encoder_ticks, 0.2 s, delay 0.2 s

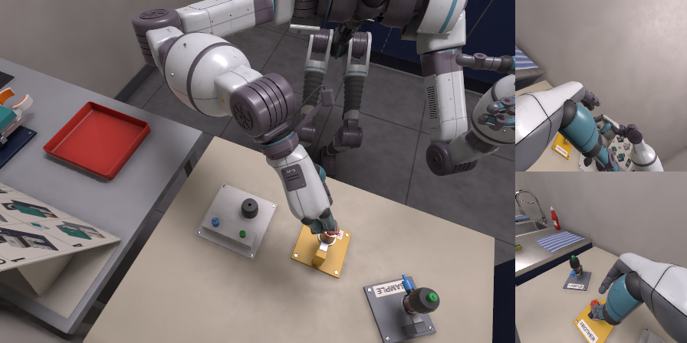R joints 132 50 -77 97 92 -61 49, 832 -120 189, -11 49 -87, 99 17 -2, 13, tips 22 34 153, 23 81 155, 9 54 93. L joints 80 16 9 133 66 -85 86, 629 113 362, 8 -100 -5, -99 -8 -6, 119, tips 21 13 152, 30 -130 154, 6 -130 154. Torso joints 268. Camera 1098 -239 744, -52 -5 -85, -12 99 2
3545,2619,1167,3150,3097,1357,2605,13,22,34,153,23,81,155,9,54,93,2961,2227,2153,3565,2798,1077,3028,119,21,13,152,30,-130,154,6,-130,154,268

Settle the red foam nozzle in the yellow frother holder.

3500,2626,1152,3184,3037,1438,2679,11,22,35,153,23,81,155,9,55,93,2961,2227,2154,3565,2799,1077,3028,119,21,13,152,30,-130,154,6,-130,154,268
